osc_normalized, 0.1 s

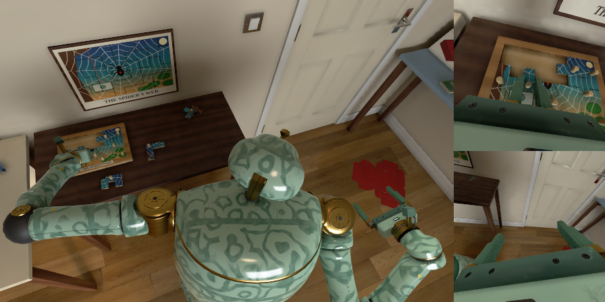R 180 -445 250, 89 17 -43, 36 -85 40, 110. L 441 639 41, 68 22 -70, 30 -95 0, 21. Base. Camera -129 121 1035, 51 -9 -85, -1 -100 9

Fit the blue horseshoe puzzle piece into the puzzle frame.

[0.000, 0.000, 0.000, 0.000, 0.000, 0.000, -1.00, 0.000, 0.000, 0.009, 0.000, 0.000, 0.000, 0.61, 0.000, 0.000, 0.000]
